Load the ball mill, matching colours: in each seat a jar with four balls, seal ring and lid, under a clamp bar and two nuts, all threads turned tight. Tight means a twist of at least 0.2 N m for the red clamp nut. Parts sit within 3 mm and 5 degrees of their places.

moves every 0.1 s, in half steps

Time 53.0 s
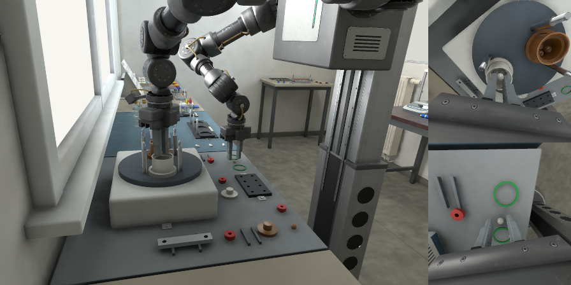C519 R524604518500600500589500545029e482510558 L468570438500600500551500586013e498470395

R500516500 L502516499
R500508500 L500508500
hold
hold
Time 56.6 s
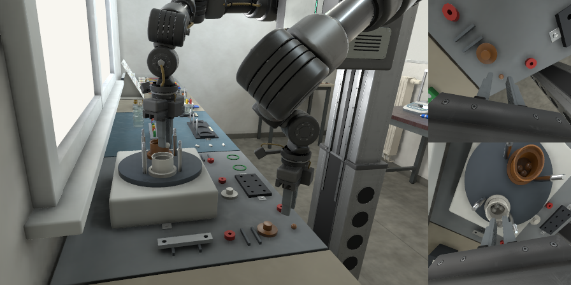C519 R471564437500600501552499586013e483470491 L554596413500600500552500585029e529507358

L535518491500502500500
L516508497
L504502501
R500500500
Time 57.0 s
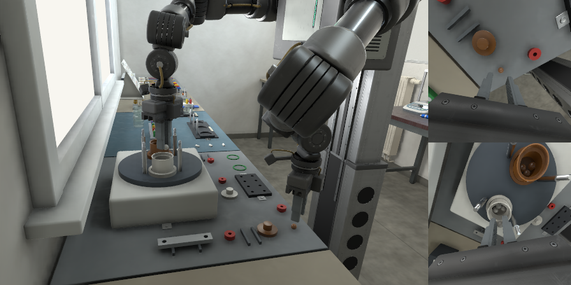C519 R471564437500600500551500586013e482470491 L558598411500600500553500585029e534511355

L500500500
hold
hold
hold
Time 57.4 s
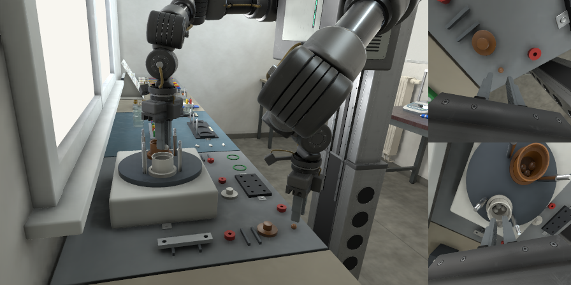C519 R471564436500600500551500586013e482470491 L558598411500600500553500585029e534511355

R501514502502500499500 L501512502
R501526502 L501526502
R502532499 L502534499
R501528497 L502532499
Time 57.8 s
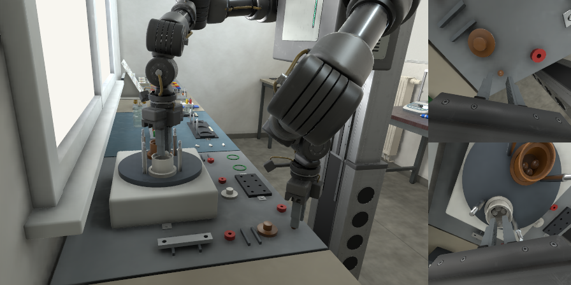C519 R471570436500600501551499586013e484473490 L558604412500600500553500585029e538513354

R500522500 L500526500
R501516502 L499516503
R501508502 L498508501
hold
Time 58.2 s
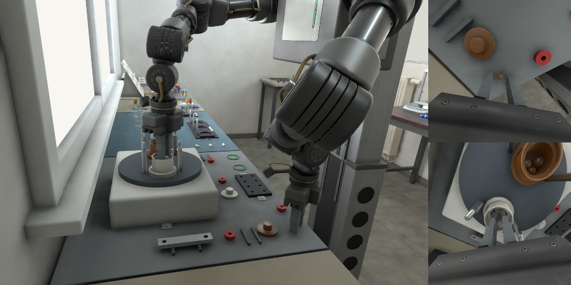C519 R471573437500600501551499586013e485476489 L558607412500600500553500585029e541515353

hold
R500500500500500500510 L503500501500498500480
R500500500500500500504
L500498500500500500500
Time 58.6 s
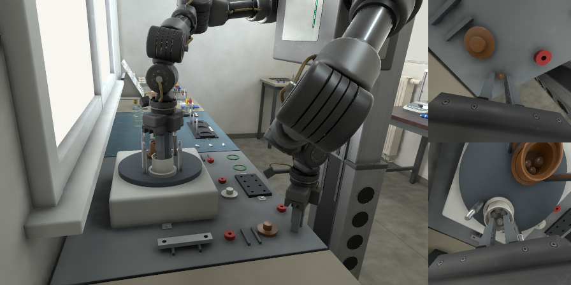C519 R471573437500600501551499586017e485476489 L558607412500600500552500585016e541515353

hold
L500500500
hold
R500496500 L501498502500500500495
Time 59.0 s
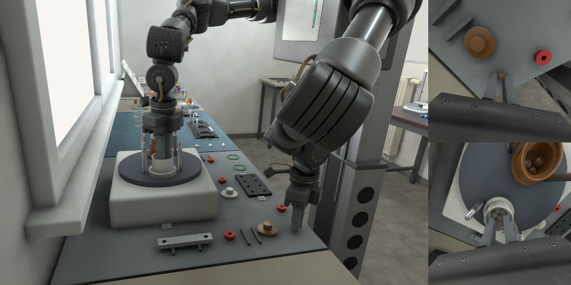C519 R471573437500600501551499586017e485476489 L558607412500600500552500585013e541515353

R500484500 L498492501
R501472502 L498486501
R506468513500496500500 L493482504
R513472527500494500500 L484478509
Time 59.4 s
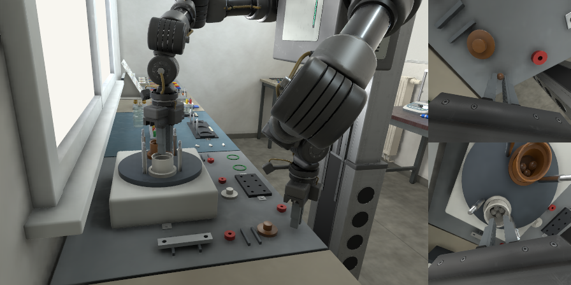C519 R471568437500600501550500586017e483473491 L558604412500600500552500585013e539514354

R522476541500492500500 L471472516
R529484556500488500500e468478555 L459468524
R538504572499482498500e466490564 L444468533
R545524584499480498492e468504569 L431468540
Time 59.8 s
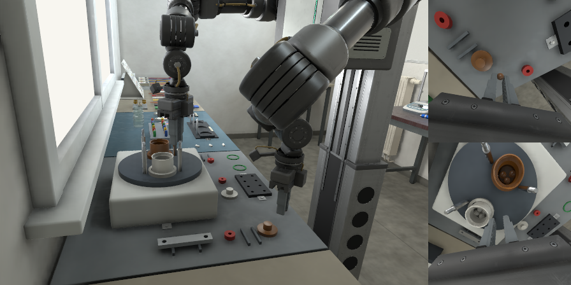C519 R479566451500600500541500591017e476469503 L548597418500600500552500585013e528510361

R550534589500480500500e474520568 L421466543
R550536589500478500500e479524564 L416464547
R551538591502478499500e483524563 L413462548e437448552
R551536591501480497500e486524559 L416464547e436434555
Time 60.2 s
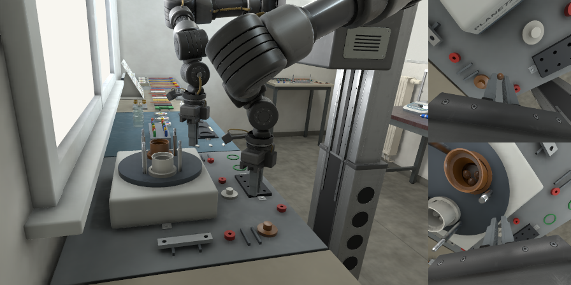C519 R489574470500600500526500597009e471473517 L530589428500600500552500585013e515501372

R552536592499478498500 L413462548e444432552
R551536591500478500500 L413464548e458446545
R548536589502478499500 L415464549
R550536589502480499500 L414462547
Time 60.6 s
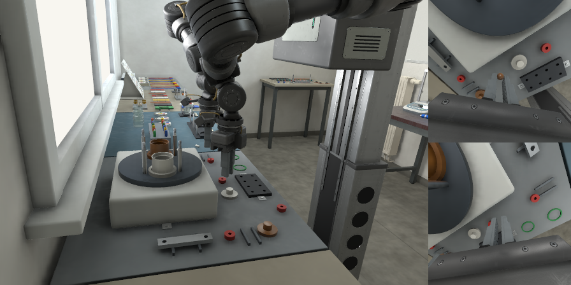C519 R500581489500600500510500599009e470479529 L512582438501600500552500585013e505488382

R551536591500480500500 L414462547501498502500
R551536591500478500500 L413464548
R549536591500478500500e514558580 L413464548
R551538591500478500500e521566590 L413464548
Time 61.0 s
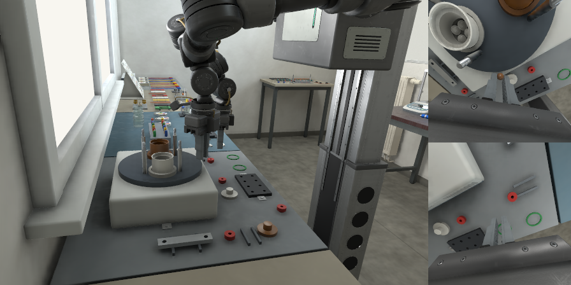C519 R511589508500600500495500600009e471489544 L493574448500600500552500586013e500481392

R552538592502478499500e533574605 L413462548
R548536587502480499500 L415466549
R542532577500482500500 L413470550
R536526564500486500500e538536584 L414476547
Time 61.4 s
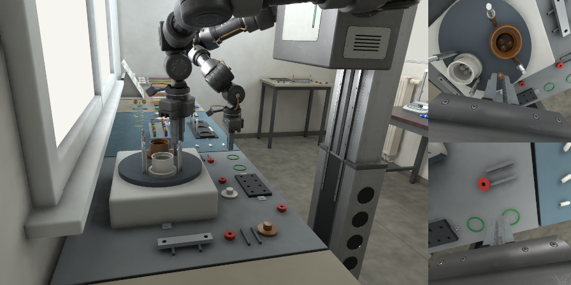C519 R521596525500600500480500598009e479502564 L475567459500600500552500586013e497474406

R528518548500490500500e540532575 L423482540
R520512534500492500500e531522555 L435486534
R510506518 L451492525
L466496518
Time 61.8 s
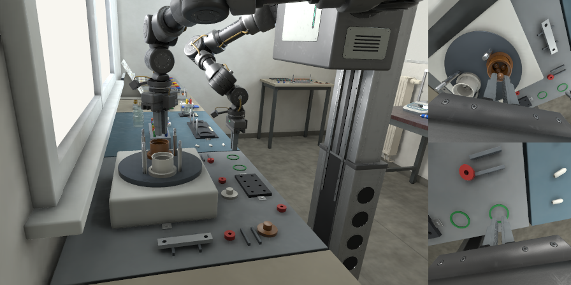C519 R525599532500600500476500597009e485507576 L462565466500600500552500586013e496472420

L482498508
hold
L499500498
hold
hold
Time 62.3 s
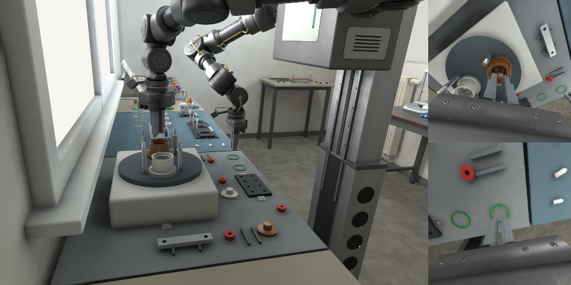C519 R525599531500600500476500597009e485507576 L461564467500600500552500586013e496472423

R500514500 L502514499
R497530499 L501526497
R498536501 L501532497
R500534500 L500530500
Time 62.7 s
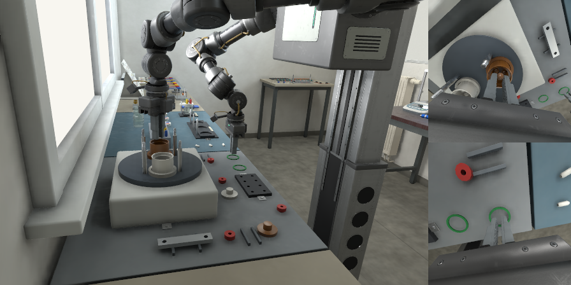C519 R524603531500600501476500597009e488509577 L461568467500600500551500586013e497475424

R502526499 L500524500
R500518500500500500513 L503516501500500500510
L502508499500498500504
L500502500
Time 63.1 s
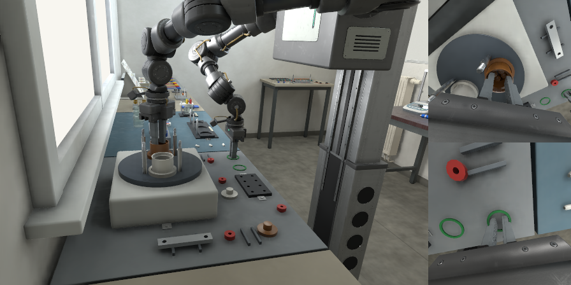C519 R524608532500600501476499597013e490512579 L461573467500600500551500586023e497478425

L500500500500500500500
L500500500
hold
R499500498 L500496500
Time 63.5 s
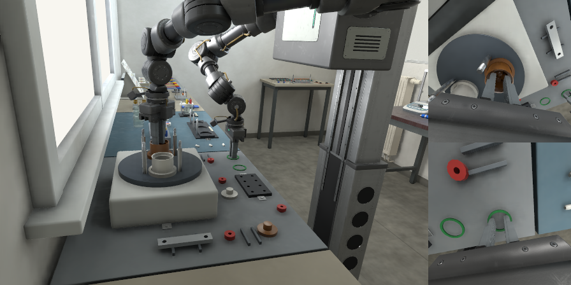C519 R524608531500600501476499597019e490512579 L461573467500600500551500586017e497478425

R496492493 L500484500
R489478487 L500468500
R480462477 L505454496500498500500
R470452468 L511446490
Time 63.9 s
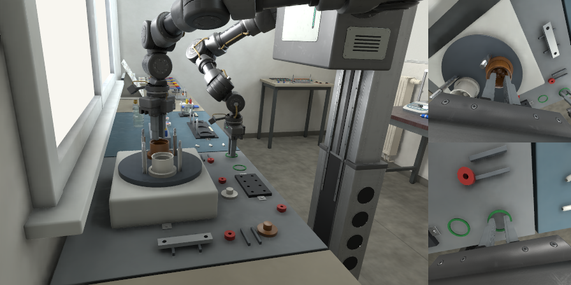C519 R523605530500600500476500597019e487509575 L461568467500600500551500586017e497474423

R459442452 L523440480500494500500e494444458
R450434443 L539442470500488500520e496436444
R444432439e451434434 L556456458501484497500e501446432
R438434434e458432436 L568472450501480497500e507456424
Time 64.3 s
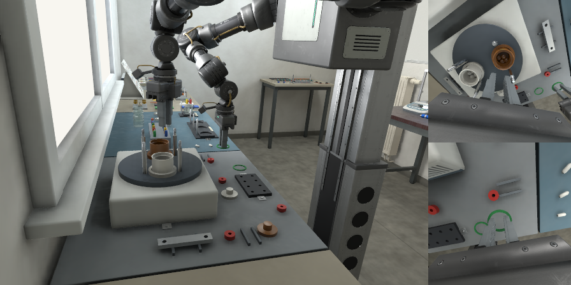C519 R512590518500600500476500597019e477498563 L469555461500600500544500590024e496462411

R438436432e466434442 L578490443499478498500e510474421
R438436432e472434448 L587504440499476498500e513498420
R438438432e472422448 L587518440500476500500e516516421
R438438434e476414447 L584528441500476500500
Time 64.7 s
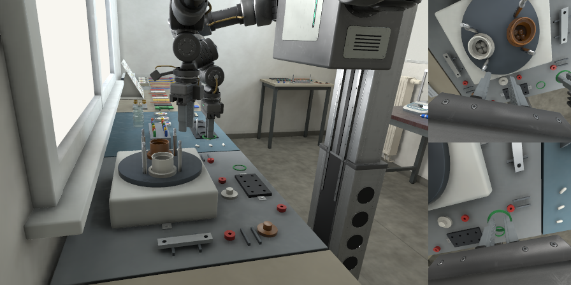C519 R500578506500600500476500597019e470483551 L484555450500600500530500595037e498460395

R438436432e483418449 L582540441499478498500
R438436432 L579548445499478498500
R436440433 L577556445499478498500
R436444433 L575558448500478500500
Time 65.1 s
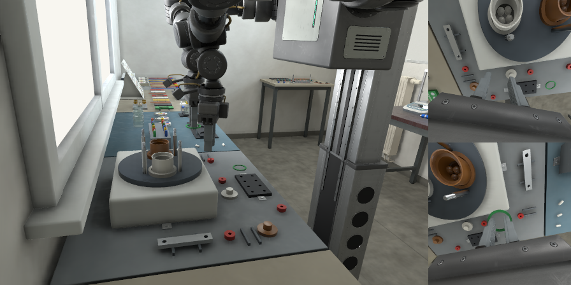C519 R484563489500600501476499597019e468468541 L503565436500600500512500599037e502469382

R434452429 L575562448500480500500
R434464427 L575562446500480500500
R437486430 L575564446499478498500
R444508439 L573562446499478498500
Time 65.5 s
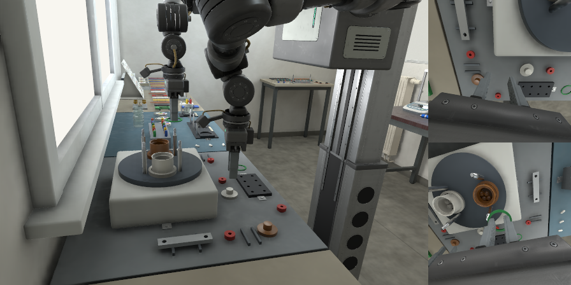C519 R470556475501600501476499597019e468462529 L518578424500600500496500600037e509482371

R455524454 L575562446500480500500
R465532465 L573560448500480500500
R478534478 L565552455500482500500
R490532489 L553542463500484500500
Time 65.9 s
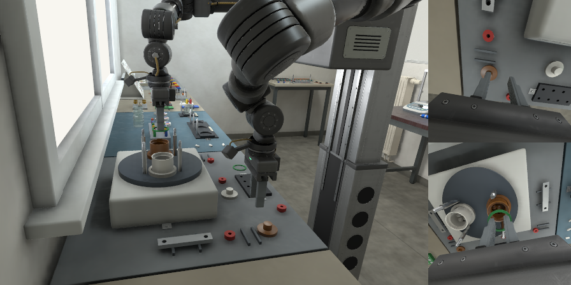C519 R463562466501600501476499597019e470467520 L533591413500600500481500598037e521495359

R495520497 L539532472500488500500
L527524480500492500500
L516512491
hold
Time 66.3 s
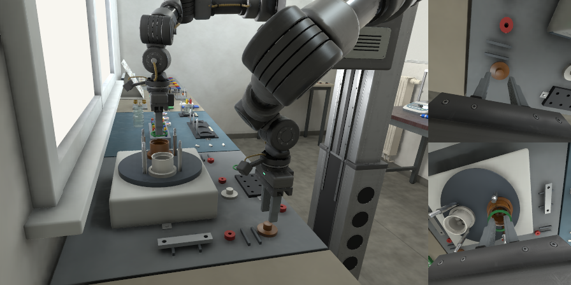C519 R462564466500600501476499597019e470469520 L540596409500600500475500597037e528499353

hold
hold
hold
R502512499 L498512501
R504526499498500501500 L498526501
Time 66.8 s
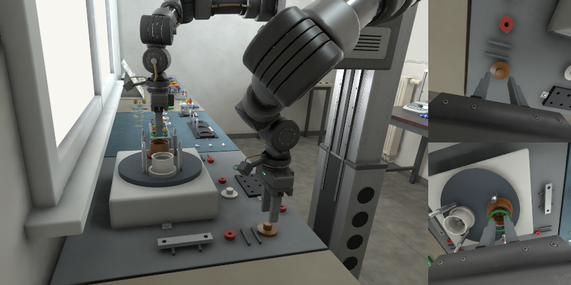C519 R462565466500600501476500597019e470469519 L540597409500600500475500597037e529500353

R502534499 L500534500
R498530501 L500532500
R500524500 L500524500
R502516499 L500516500
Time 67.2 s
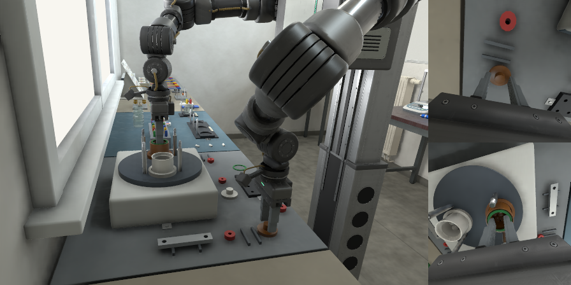C519 R462571466500600500476500597019e471474519 L540603409501600500475500597037e531504354

R502508499 L500508500
hold
hold
hold
R501502502500500500494 L500500500500500500475
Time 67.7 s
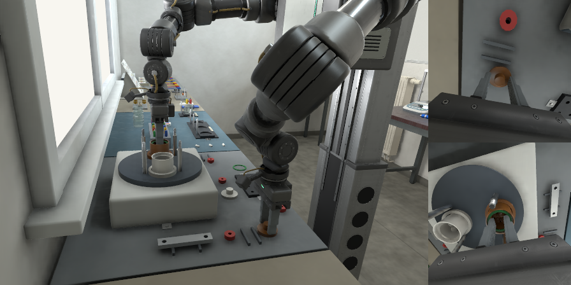C519 R462573466500600500476500597019e471475519 L539605409500600500475500597037e532505353

hold
R501502502500500500494
R500500500
hold
hold
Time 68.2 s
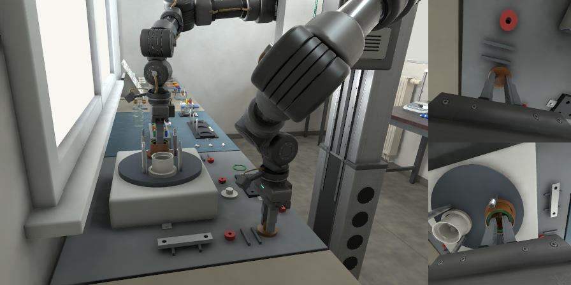C519 R462573466500600500476500597013e471475519 L540605409500600500475500597021e532505353

R500490500 L499492503
R500476500 L497480503
R505460503 L490464508
R514446510 L480452515
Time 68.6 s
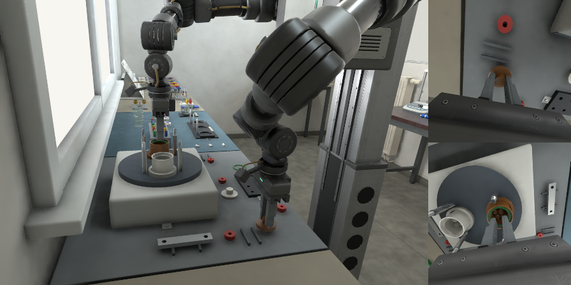C519 R463567466500600500476500597013e470472520 L538600410500600500475500597021e530502354

R527442518e491454524 L468442525
R542442526e490448528 L456434533
R558456536499500498496 L446432541
R571480544 L435434547
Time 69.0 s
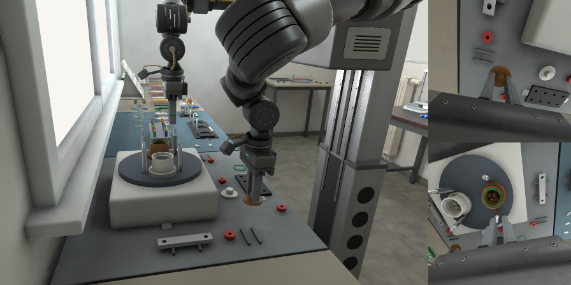C519 R473556472500600499476501597013e469462527 L528586417500600500475500597021e518493361

R580510550502500499500e494506527 L430438550498500501500
R582534551e497520518 L428438551
R581550549 L428438551
R581562547 L428438551e460432551
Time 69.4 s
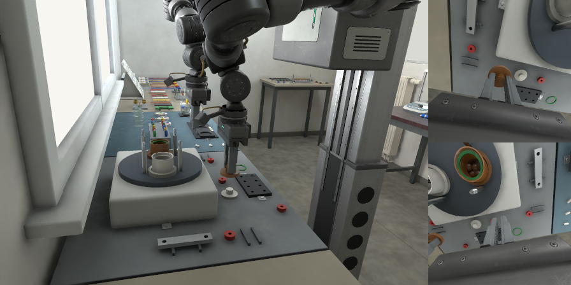C519 R490564482499600500476500597008e468467531 L513573428500600500475500597021e508481372

R578568546 L430438550e462420557
R576570546 L429438553e468420555
R579570548 L429442553
R578568546 L427446554
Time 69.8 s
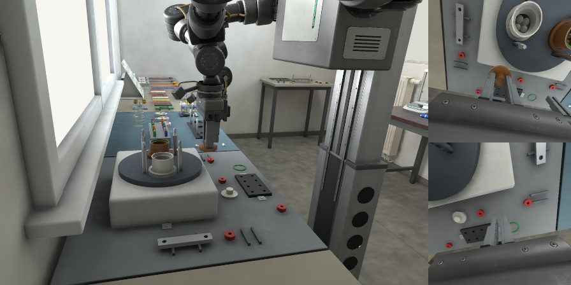C519 R507579492500600500476500597008e470482533 L498560440500600500475500597021e501465384

R578568546 L425454554
R578570546 L421462555
R573564543 L420474558
R561554539 L419484561
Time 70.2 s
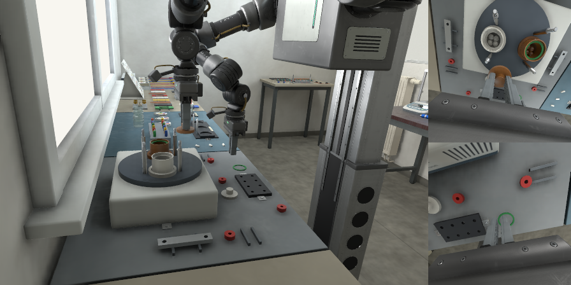C519 R523593501500600500476500597008e475499533 L481553452501600500475500597021e497460397

R548542530 L420496558
R537532522 L423512555
R523520513 L433522547
L447526537
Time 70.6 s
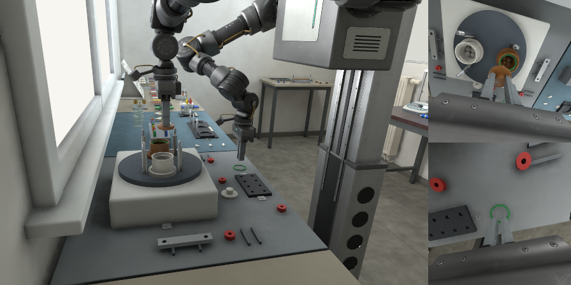C519 R530599505500600500476500597008e479509535 L468555462501600500475501597021e496462414

L464526525
L477528514
L487520506
hold
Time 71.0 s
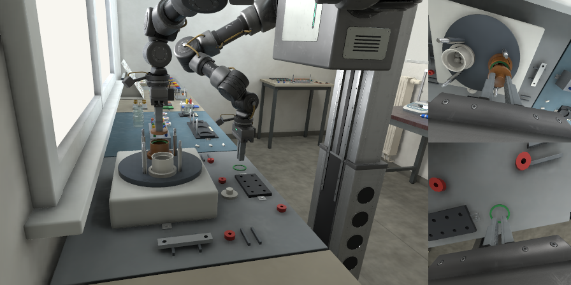C519 R530599505500600500476500597008e479509535 L462561466500600500475500597021e496466422

hold
hold
hold
hold
R500514500 L503512501
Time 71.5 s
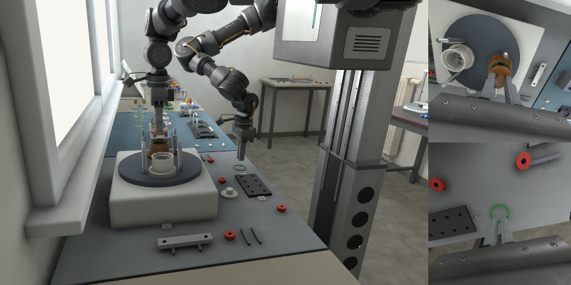C519 R529599505500600500476500597008e479509535 L462561466500600500475500597021e496466422

R498528501e511524528 L503526501
R499536503e520536540 L503534501
R501534502e518532536 L500532500
R503528501e513522521 L502528499
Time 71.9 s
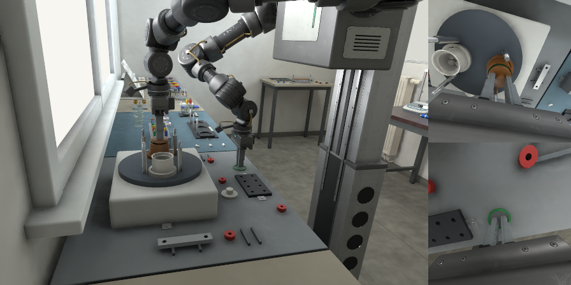C519 R529606506500600500476500597008e483515541 L462568466500600500475500597021e496471424

R499518498 L502518499
R499508498
hold
hold
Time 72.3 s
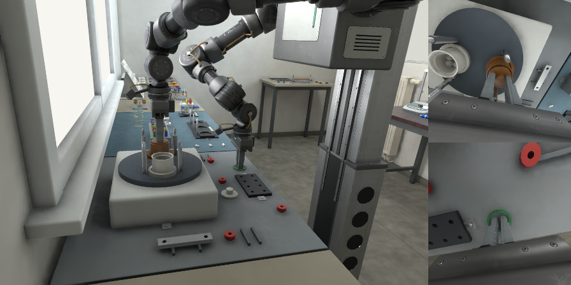C519 R529608506500600500476500597008e484516543 L462569466500600500475500597021e497472424

R500502500500500500514 L502504499500500500513
hold
hold
R501502497
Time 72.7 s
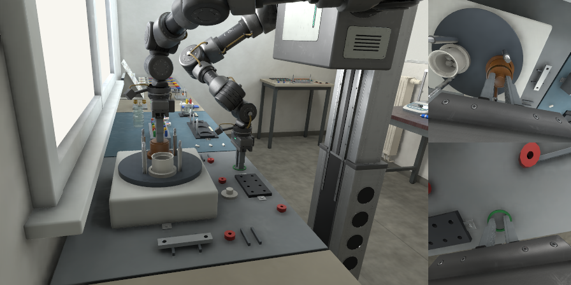C519 R529608506500600500476500597019e484516543 L462569466500600500475500597021e497472424

hold
hold
R499496496 L499492498
R493486492 L503480495
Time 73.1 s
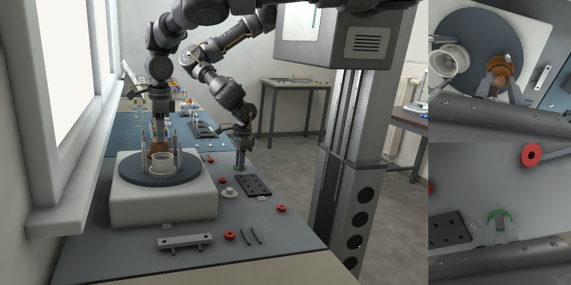C519 R529608505500600500476500597019e484516542 L462569466500600500475500597034e497472424

R484470482 L510470484
R475458470 L520466472
R467448458 L530464456e498464437
R457438447 L539462441e500460422
